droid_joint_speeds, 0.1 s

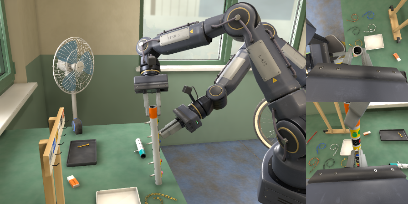R joints -29 62 24 95 30 -20 116, 448 291 199, 43 74 -52, 87 -50 0, 10. L joints -27 47 -50 71 -11 93 119, 471 324 279, -44 35 -83, 74 66 -11, 25. Torso joints 561. Camera -32 913 582, 62 -72 -33, -75 -66 4

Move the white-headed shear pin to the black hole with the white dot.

[0.04, -0.08, 0.03, 0.12, -0.01, -0.03, 0.01, 1.00, 0.00, 0.00, 0.00, 0.00, 0.00, 0.00, 0.00, 1.00, 0.000]
